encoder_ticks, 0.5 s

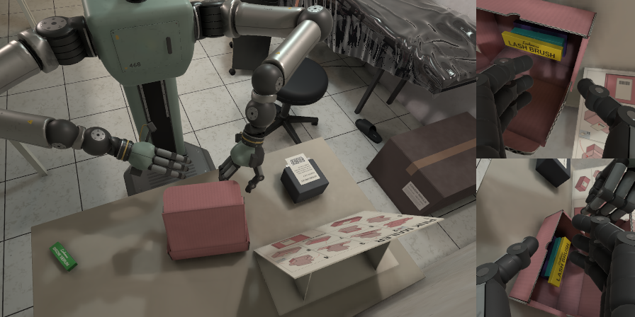R joints 89 62 -101 132 -16 -7 116, 492 -18 180, 37 82 -43, 64 11 76, 37, tips 0 -28 145, 23 26 147, 0 26 146, -23 22 146. L joints 111 42 -104 105 -60 6 54, 607 116 174, 32 -33 -89, 26 93 -25, 49, tips 0 34 145, 23 -33 147, 0 -33 147, -23 -35 147. Torso joints 654. Base. Camera 970 -94 898, -51 28 -81, 39 92 7
3055,2757,903,3550,1865,1969,3370,37,0,-28,145,23,26,147,0,26,146,-23,22,146,3311,2523,861,3244,1370,2114,2662,49,0,34,145,23,-33,147,0,-33,147,-23,-35,147,654,0,0,2048

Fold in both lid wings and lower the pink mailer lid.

3052,2757,902,3550,1868,1969,3366,37,0,-29,145,23,26,147,0,26,146,-23,25,146,3287,2147,780,2796,1295,2290,2541,59,0,39,145,23,-38,147,0,-38,147,-23,-41,147,656,0,0,2048
